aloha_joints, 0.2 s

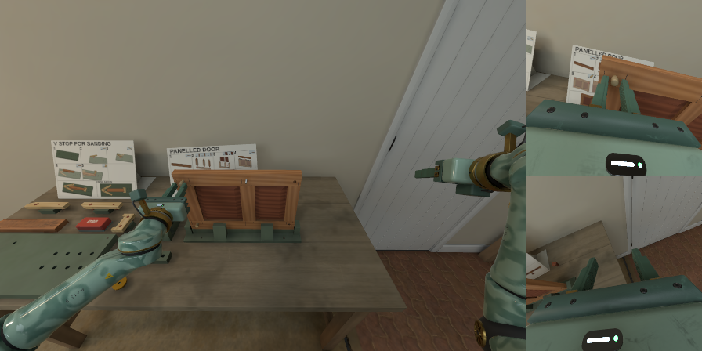R joints 32 32 18 124 77 -134 59, 489 -442 381, 77 -16 -62, -21 -98 0, 62. L joints 20 47 -36 119 -16 -55 89, 555 266 289, 100 0 -2, 0 -100 0, 21. Torso joints 423. Base. Head 0 36. Camera 127 0 646, 81 0 -59, 0 -100 0
[0.357, 0.814, -0.623, 2.085, -0.276, -0.956, 1.559, 0.19, 0.555, 0.551, 0.316, 2.164, 1.337, -2.331, 1.028, 0.56, 0.423, 0.000, 0.000, 0.000, 0.000, 0.629]

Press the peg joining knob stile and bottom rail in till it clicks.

[0.326, 0.817, -0.611, 2.104, -0.310, -0.955, 1.576, 0.00, 0.555, 0.551, 0.315, 2.164, 1.336, -2.331, 1.028, 0.56, 0.423, 0.000, 0.000, 0.000, -0.001, 0.629]
